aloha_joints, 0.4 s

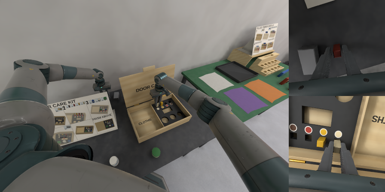R joints 67 -8 -84 52 -114 83 -165, 655 130 73, 0 0 -100, -71 70 0, 17. L joints 80 63 -115 76 -86 56 -134, 569 580 42, 0 -1 -100, -55 83 0, 30. Torso joints 828. Base. Head 22 48. Camera 130 34 751, 62 25 -75, 38 -93 0
[1.390, 1.102, -2.000, 1.326, -1.499, 0.976, -2.337, 0.23, 1.178, -0.139, -1.466, 0.914, -1.982, 1.450, -2.880, 0.13, 0.828, 0.000, 0.000, 0.000, 0.385, 0.837]

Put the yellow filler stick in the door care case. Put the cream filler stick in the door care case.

[1.390, 1.103, -2.000, 1.328, -1.500, 0.975, -2.336, 0.23, 1.171, -0.142, -1.470, 0.903, -1.985, 1.441, -2.885, 0.10, 0.828, 0.000, 0.000, 0.000, 0.383, 0.837]
